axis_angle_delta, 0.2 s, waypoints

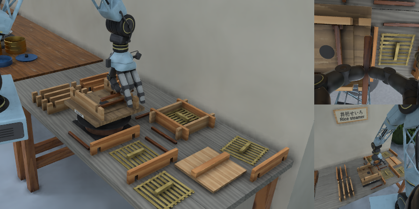R 561 90 213, 0 -5 -100, 26 -97 4, 5, tips 0 -15 158, 30 99 175, 0 12 160, -30 99 175. Base. Camera 79 -1117 847, 42 78 -46, 89 -44 6

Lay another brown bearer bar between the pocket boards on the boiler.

position: -1.8 12.1 -1.0; rotation: 0.77 -0.26 0.58 0.8; gripper: 0.0; thumb: 0.0 0.3 -0.2; index: 0.0 0.0 0.0; middle: 0.0 -0.5 -0.3; ring: 0.0 0.0 0.0
base: 0.0 0.0 0.0
